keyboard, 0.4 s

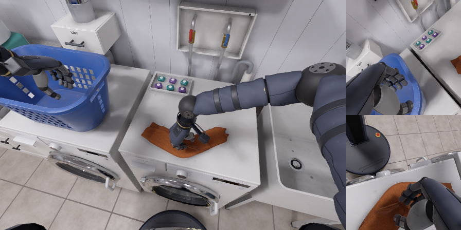R 62 623 312, 44 88 20, -80 48 -36, 27, tips 15 26 124, 21 68 126, 4 68 125, -13 68 121, -28 70 109. L -331 360 355, 0 100 0, -34 0 -94, 32, tips 15 -23 124, 21 -70 125, 4 -70 125, -12 -71 122, -27 -73 109. Base. Head 0 54. Camera 766, 0 81 59, 100 0 0

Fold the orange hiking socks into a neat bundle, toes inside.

R> d4 r34 k6 j13 z15 thumb 0 -7 0 index 0 8 0 middle 0 8 0 ring 0 8 0 little 0 8 0
